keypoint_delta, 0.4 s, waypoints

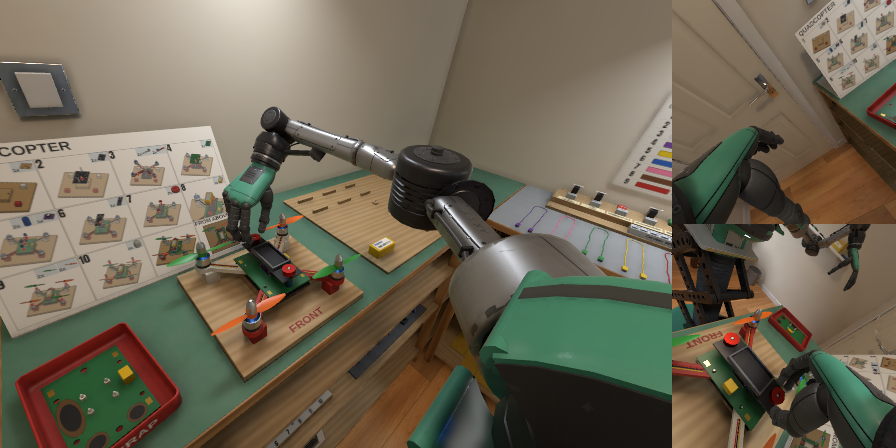R -136 331 476, -1 100 -1, -47 -1 -88, 30, tips 15 24 124, 23 69 125, 6 69 125, -10 40 66, -22 39 59. L -464 218 -38, -1 100 0, 71 1 -71, 96, tips 15 12 123, 21 -106 124, 4 -106 125, -13 -107 122, -28 -104 102. Base. Head -46 26. Camera 1303, 5 52 85, 99 -10 0

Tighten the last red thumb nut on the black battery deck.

R500505500495501496509501500t499500500i501500500m500500501r500500500l501500499 L501499500499501499500501499 B500500500 E501500
